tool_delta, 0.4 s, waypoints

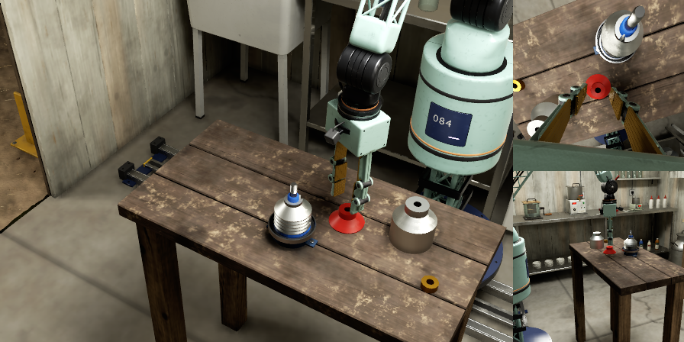R 208 1037 1165, -1 100 0, -52 0 85, 60. Camera 1124, 0 64 77, 100 0 0

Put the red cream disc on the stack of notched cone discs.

R496499539500498500500
